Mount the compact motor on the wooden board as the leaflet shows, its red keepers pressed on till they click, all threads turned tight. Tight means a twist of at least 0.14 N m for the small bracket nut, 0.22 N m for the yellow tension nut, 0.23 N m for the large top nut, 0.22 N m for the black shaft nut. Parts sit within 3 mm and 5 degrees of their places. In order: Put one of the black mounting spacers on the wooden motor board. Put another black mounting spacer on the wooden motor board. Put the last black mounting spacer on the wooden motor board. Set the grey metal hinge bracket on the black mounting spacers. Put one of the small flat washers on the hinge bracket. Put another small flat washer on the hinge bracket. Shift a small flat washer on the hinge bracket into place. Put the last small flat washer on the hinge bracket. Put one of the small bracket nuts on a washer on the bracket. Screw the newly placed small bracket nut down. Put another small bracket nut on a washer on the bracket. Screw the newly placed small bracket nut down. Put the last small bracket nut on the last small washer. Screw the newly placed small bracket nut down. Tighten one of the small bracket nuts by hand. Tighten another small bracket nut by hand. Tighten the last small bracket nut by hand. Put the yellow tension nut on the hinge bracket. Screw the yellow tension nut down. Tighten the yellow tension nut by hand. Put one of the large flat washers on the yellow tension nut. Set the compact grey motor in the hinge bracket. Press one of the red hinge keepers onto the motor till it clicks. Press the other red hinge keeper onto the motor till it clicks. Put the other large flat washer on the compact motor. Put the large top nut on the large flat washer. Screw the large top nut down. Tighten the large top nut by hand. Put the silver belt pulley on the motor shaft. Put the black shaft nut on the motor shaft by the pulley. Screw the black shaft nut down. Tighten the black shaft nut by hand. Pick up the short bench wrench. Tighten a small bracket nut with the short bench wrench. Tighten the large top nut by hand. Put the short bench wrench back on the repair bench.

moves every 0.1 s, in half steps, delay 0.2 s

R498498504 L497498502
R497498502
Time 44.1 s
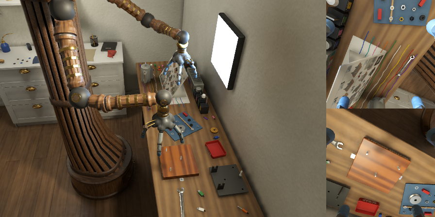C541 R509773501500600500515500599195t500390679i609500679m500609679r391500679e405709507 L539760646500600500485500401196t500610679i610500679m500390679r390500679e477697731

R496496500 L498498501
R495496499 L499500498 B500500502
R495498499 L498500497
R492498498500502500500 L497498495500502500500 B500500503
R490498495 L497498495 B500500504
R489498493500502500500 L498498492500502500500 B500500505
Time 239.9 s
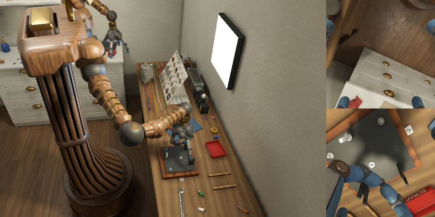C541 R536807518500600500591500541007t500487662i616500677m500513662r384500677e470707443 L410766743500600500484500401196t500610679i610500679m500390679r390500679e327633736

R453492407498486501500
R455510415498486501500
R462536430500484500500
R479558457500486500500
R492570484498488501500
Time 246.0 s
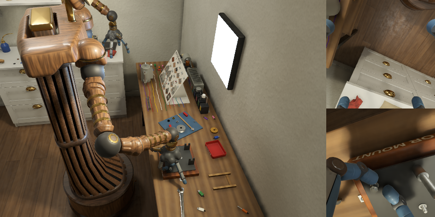C541 R519831496500600499580500560017t500482663i646500658m500518663r356500660e448715436 L410766743500600500484500401196t500610679i610500679m500390679r390500679e327633736

R550500470
R540502504
R510502543
R471498545e507504503
R447496532t500502500
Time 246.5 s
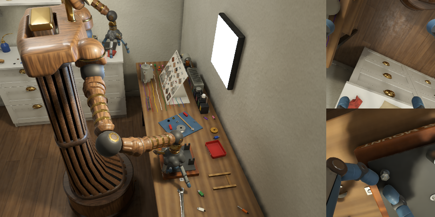C541 R527832494499600499580501560019t500480663i646500658m500518663r356500660e452716437 L411766743500600500484500401196t500610679i610500679m500390679r390500679e327633737

R459496494
R487498456
R525500452
R549502468
R538502505m495496499
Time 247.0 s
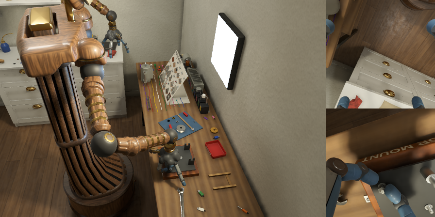C541 R520831493500600500580500560019t500482663i646500658m506521663r356500660e447714435 L410766743500600500484500401196t500610679i610500679m500390679r390500679e327633736

R508500544m498498500e531508512
R471498545m499500500e507504503
R447498532m499500500e480502494
R459498494t500504498e470496490
R489496455t500501499e472486489
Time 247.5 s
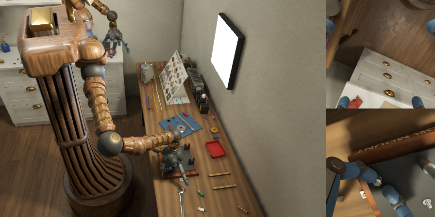C541 R521832497500600500580500560017t500481664i646500658m500518663r356500659e451715436 L411766742500600500484500401196t500610679i610500679m500390679r390500679e327633736

R525500452e499492498
R547502469e526498508
R538502505m495497498e536506513
R511500545m498498499e531510512
R472498547
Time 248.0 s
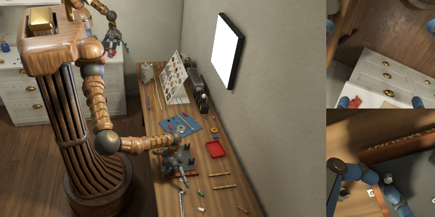C541 R526831490500600500580500560017t500482663i646500658m500519663r356500659e450713436 L410766743500600499484499401196t500610679i610500679m500390679r390500679e327633737

R444498531m499500500
R458498493
R489498455
R525500452
R548502471
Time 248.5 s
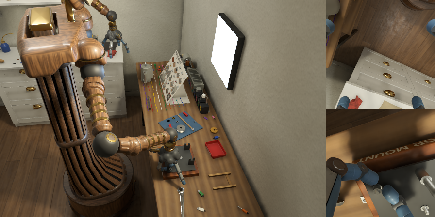C541 R519831494500600500580500560018t500482663i646500658m503520663r356500659e448714435 L410766743500600500484500401196t500610679i610500679m500390679r390500679e327633736

R539502507m495496499
R510500543m498498499e533504513
R471498545
R447496532m499500500
R459498494t500504498
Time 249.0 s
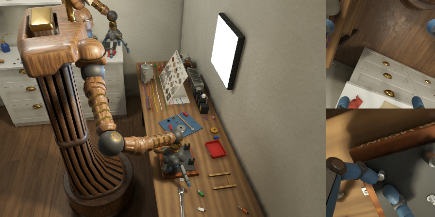C541 R526832494500600499580501560020t500478665i646500658m500518663r356500659e453714437 L411766742500600500484500401196t500610679i610500679m500390679r390500679e327633737

R486498454
R525500452
R548502471
R538502505m495496498
R510500543m498498499
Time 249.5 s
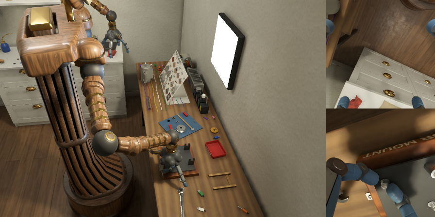C541 R523831491500600500580500560019t500482663i646500658m503521664r356500659e448713435 L409766743500600499484499401196t500610679i610500679m500390679r390500679e327633737

R472498547m500499500e507504503
R447498532t500501500e482500494
R459498494t500504498e470496490
R487498456e472488489
R525500452e498488497
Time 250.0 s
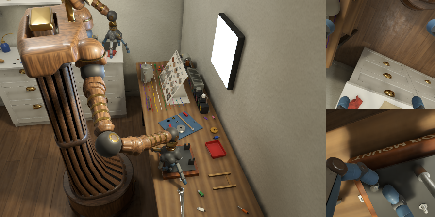C541 R520832497500600500580500560017t500482663i646500658m500518663r356500659e451714436 L410766742500600500484500401196t500610679i610500679m500390679r390500679e327633737

R548500471
R538502505t500499500m492497498
R508500544
R471498545
R447498532t500502499m501500500
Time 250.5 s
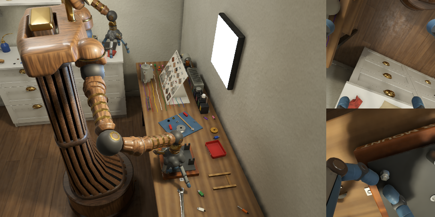C541 R526832494499600499580501560018t500480663i646500658m500518663r356500659e453714437 L411766743500600500484500401196t500610679i610500679m500390679r390500679e327633737

R460498492t500505498
R489498455t500502500e477482488
R525500452
R547502469t500499500
R540502504m489497499
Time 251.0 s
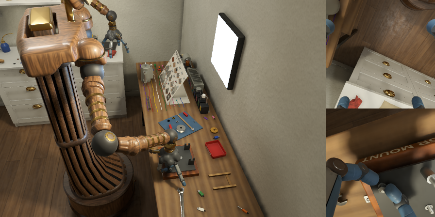C541 R520831493500600500580500560018t500482663i646500658m508520663r356500659e448713435 L410766743500600499484500401196t500610679i610500679m500390679r390500679e327633736

R510500543
R474498546m499500500
R447498532
R458498493t500504498
R487496456t500502500e475484489
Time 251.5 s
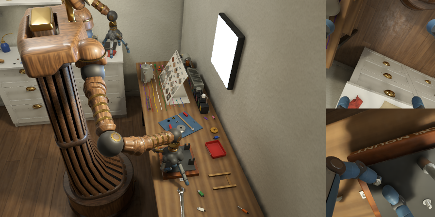C541 R521832497500600500580500560018t500481663i646500658m499518663r356500659e451714436 L411766742500600500484500401196t500610679i610500679m500390679r390500679e327633736

R525500452t500501500e503484498
R549502468
R539502507m493495498
R513500544m498498499
R499498538
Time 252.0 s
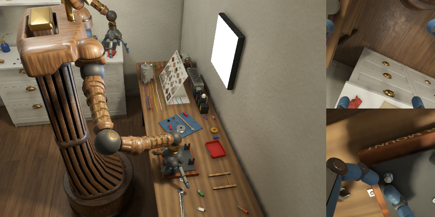C541 R526832492499600500580500560017t500482663i646500658m500519663r356500659e453713437 L410766743500600500484500401196t500610679i610500679m500390679r390500679e327633737

hold
hold
Rt500505498m501500500
Rt500506497
R501500513t500507496
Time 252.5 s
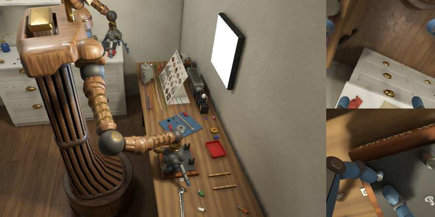C541 R526831494500600499580501560021t500477665i646500658m500518663r356500659e454714437 L410766742500600500484500401196t500610679i610500679m500390679r390500679e327633737

R497500514t500508496
R473502521t500509495
R452502525t500510495
R463500492t500508496
R488498453t500500501e474480488
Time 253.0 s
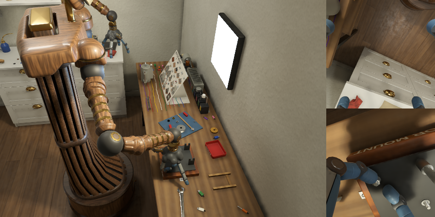C541 R521832498500600500580500560014t500485661i646500658m500518663r356500659e452714437 L410766743500600500484500401196t500610679i610500679m500390679r390500679e327633737

R524498450t500496502
R545500470t500495502m496498499
R536502509m495496498
R509500546m498498499
R474496546
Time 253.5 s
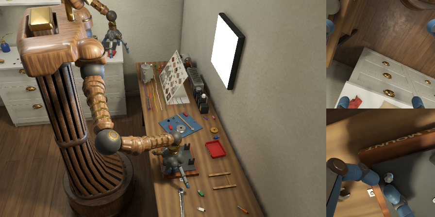C541 R526832490500600500580500560017t500482662i646500658m500519663r356500659e451712436 L410766743500600500484500401196t500610679i610500679m500390679r390500679e327633737

R449496531
R458500493t500504499
R486498454e475486489
R525498452e503484498
R550500470m496498499
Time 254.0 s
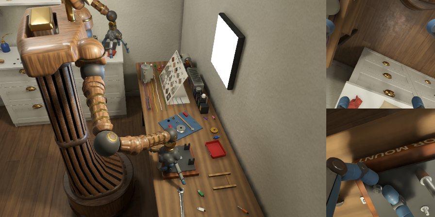C541 R519831494500600500580500560018t500482663i646500658m504520664r356500659e448712435 L410766743500600500484500401196t500610679i610500679m500390679r390500679e327633736

R543502505t500499500m489497499
R510502543
R471498545m499500500
R445496533t500502499m501500500
R457498495m501500500
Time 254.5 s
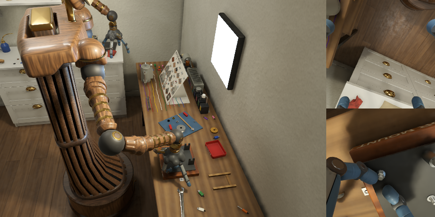C541 R524832495499600499580501560020t500479664i646500658m499518663r356500659e453713437 L411766742500600500484500401196t500610679i610500679m500390679r390500679e327633737

R487498456e475486489
R525500452e501486497
R549502468e529496508
R541502506m493496498e539504514
R509500546m497498499
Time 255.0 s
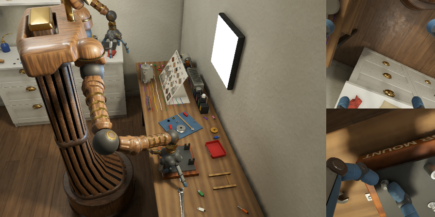C541 R525831490500600500580500560018t500482663i646500658m503520664r356500659e451712436 L410766743500600499484499401196t500610679i610500679m500390679r390500679e327633737

R472498547
R444498534
R449498505
R484496458
R526498454
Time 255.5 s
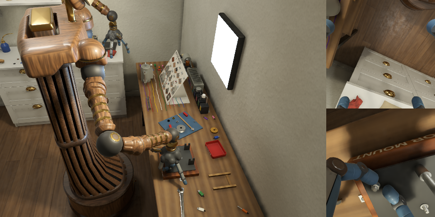C541 R519832496500600499580500560016t500482663i646500658m500518663r356500659e450712436 L410766742500600500484500401196t500610679i610500679m500390679r390500679e327633736

R550502470
R539504507m493495497e539504514
R508502544m499498499e533504513
R471498545e504506502
R445496536t500502499e477506493
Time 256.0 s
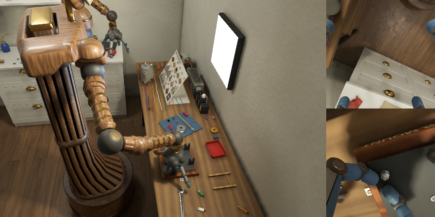C541 R527832493500600499580501560018t500480664i646500658m500518663r356500659e455712437 L411766742500600500484500401196t500610679i610500679m500390679r390500679e327633737

R448496503e468498489
R479494466m500501500e472488489
R522498456e499492498
R550502470m496498499e526500508
R544502504m492498499e536506513
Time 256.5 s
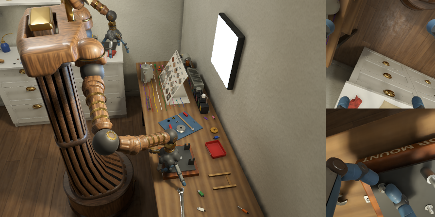C541 R521831492500600500580500561018t500482663i646500658m510520663r355500659e450711436 L409766743500600499484499401196t500610679i610500679m500390679r390500679e327633737

R514502538m492499499e532510514
R473500544m498499500
R445498536
R442498512
R456496489
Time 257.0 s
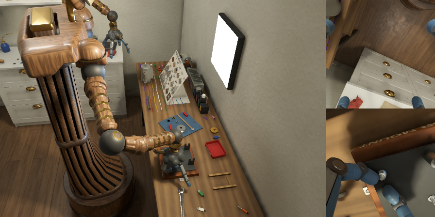C541 R525832492501600498580500560014t500485662i646500658m500518663r355500659e453711436 L412766741500600500484500401196t500610679i610500679m500390679r390500679e327633736

R512492462m501500500
R543500471m500494496
R540506508m498493496
R513506544m499498499e533508513
R473500544
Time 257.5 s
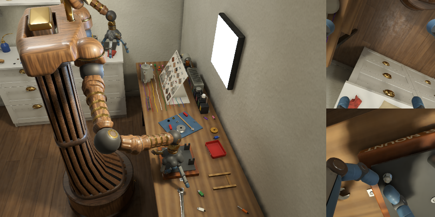C541 R526831492500600500580500560016t500482663i646500658m500518663r355500659e453712437 L410766743500600499484499401196t500610679i610500679m500390679r390500679e327633737

R446498538t500499500m500503501
R455498525t500499499
R495492489
R513494478
R514500480
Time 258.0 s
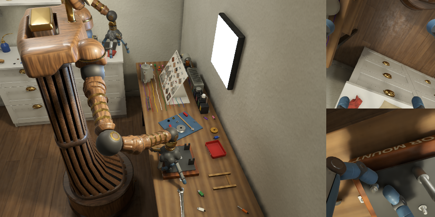C541 R521831496500600499580500560021t500479663i646500658m500520663r355500659e452712436 L409766743500600500484500401196t500610679i610500679m500390679r390500679e327633736

hold
hold
hold
hold
hold
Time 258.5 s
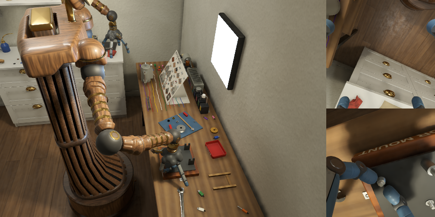C541 R523831494500600500580500560022t500479663i646500658m500520663r355500659e452711436 L410766743500600500484500401196t500610679i610500679m500390679r390500679e327633736

hold
R500482500t500501500
R500464500
R497440499e499458494
R498422501e498444492
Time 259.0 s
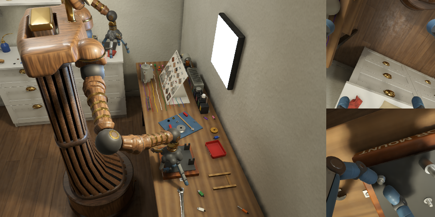C541 R523829494500600500580500560021t500479663i646500658m500520663r355500659e452711436 L410766743500600500484500401196t500610679i610500679m500390679r390500679e327633736

R502410511e501442495
R507410524e513452502
R519438551500504500500e541472513
R532474579500506500500
R538504594501506502500
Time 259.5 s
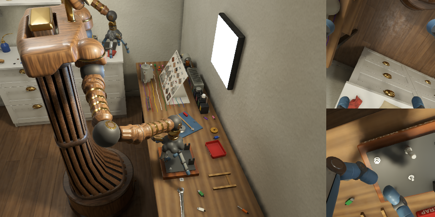C541 R525806499500600499581500559021t500480663i646500658m500520663r355500659e454696435 L410766743500600500484500401196t500610679i610500679m500390679r390500679e327633737

R538520594500506500500
R535524593500506500500
R534524591500506500500e579538550
R534524591502506499500e579534557
R535524593501506497500
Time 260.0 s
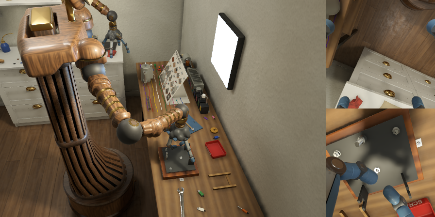C541 R536811525499600499584501554021t500480663i646500658m500520663r355500659e477705447 L410766743500600500484500401196t500610679i610500679m500390679r390500679e327633736

R535524593501506497500
R537524592502506499500
R536524590502506499500e565532573
R534524591499506498500
R535522593501506497500
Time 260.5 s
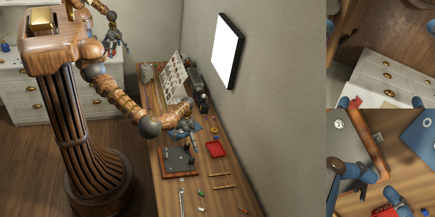C541 R546818551499600500587501548021t500480663i646500658m500520663r355500659e497715466 L410766743500600500484500401196t500610679i610500679m500390679r390500679e327633736

R535522593502506499500
R536522590502506499500e549528585
R536524590501506497500e547524589
R536524590501504497500e543520591
R536524590502506499500
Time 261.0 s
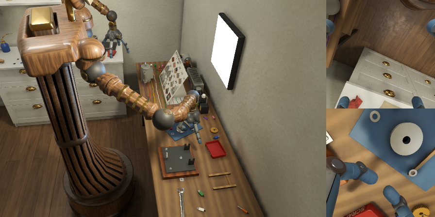C541 R557825577499600499590501543021t500480663i646500658m500520663r355500659e511723489 L410766743500600500484500401196t500610679i610500679m500390679r390500679e327633736

R536522590501506497500
R535522589501506497500
R533522581e521518593
R528518569501504497500e517510581
R521512550501504497500
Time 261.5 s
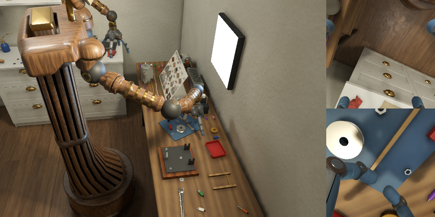C541 R567832601499600499592501539021t500480663i646500658m500520663r355500659e519729515 L410766743500600500484500401196t500610679i610500679m500390679r390500679e327633736

R513508532
R506502513
hold
R500498496502500499500
hold
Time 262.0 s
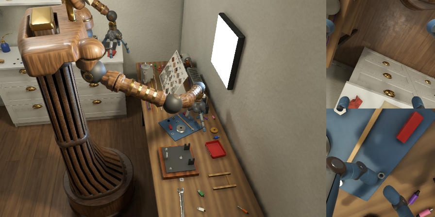C541 R570834610500600499593500537021t500480663i646500658m500520663r355500659e521730525 L410766743500600499484500401196t500610679i610500679m500390679r390500679e327633736

R499498498
hold
R499504498
R499514498
R499522498
R499524498502502499500
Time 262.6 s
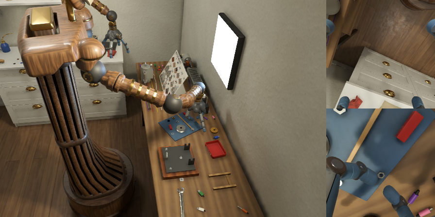C541 R570835610500600499593500537021t500480663i646500658m500520663r355500659e521731525 L410767743500600499484499401196t500610679i610500679m500390679r390500679e326633736

R501522497
R501518497
R499512498
hold
R498502497
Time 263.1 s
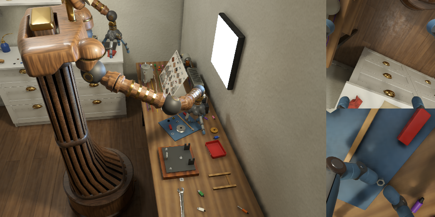C541 R570841610500600500593500536020t500480663i646500658m500520663r355500659e519735526 L410766743500600499484500401196t500610679i610500679m500390679r390500679e327633736

Rt500502500m500497500r499500499
Rt500504500m500495500
hold
Rt500504501m500496501
Rt500504501m500496501
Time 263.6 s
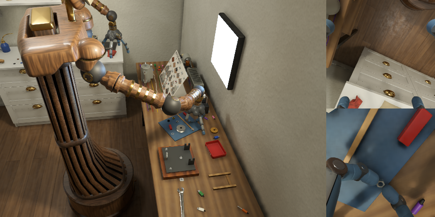C541 R570841610500600500593500536013t500483662i646500658m500516662r356500660e519735526 L410766743500600499484499401196t500610679i610500679m500390679r390500679e327633736

Rt500502501m500496501
Rt500500499i499500501m500498498
Rt500502497i493500506m500496496r502500501
Rr505500504
Rt500503499i492500506m500495498r505500504
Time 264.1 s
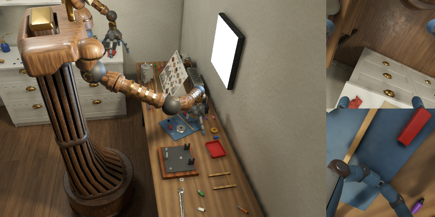C541 R571841610500600500593500536008t500486662i644500659m500513662r358500661e519735526 L410767743500600499484499401196t500610679i610500679m500390679r390500679e327633736

Ri492500506r503500502
Ri492500506
Ri492500505r499500499
Rt500503498i493500504r497500498
R498500497
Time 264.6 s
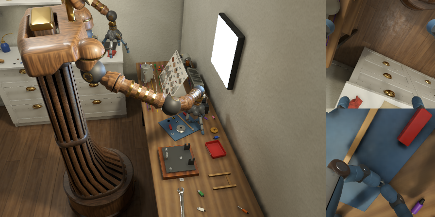C541 R570841610501600500593500536007t500486662i631500669m500513662r369500670e519735526 L410766743500600499484500401196t500610679i610500679m500390679r390500679e327633736

R498498497i496500502r497500498
R498496497
R498494497e503492505
hold
R499496498t500503498i498500501m501495496
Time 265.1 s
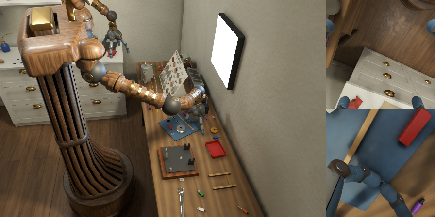C541 R570841610500600500593500536006t500486662i625500672m500513663r366500668e520734526 L410766743500600499484499401196t500610679i610500679m500390679r390500679e327633736

R499494498t500504498i496500503r502500501
R499492498i494500503r503500502
Ri494500503r503500502
R499494498i495500502r505500503
R499494498
